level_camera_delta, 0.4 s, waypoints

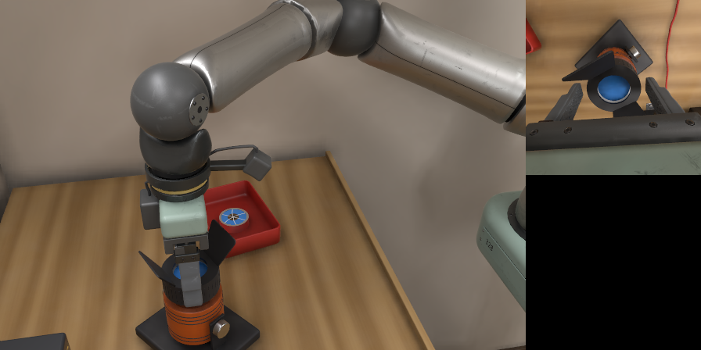R -95 464 492, 0 100 0, 18 0 -98, 86. Camera 591, -1 56 83, 100 1 0

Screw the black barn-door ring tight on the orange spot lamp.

R501508500500501500500
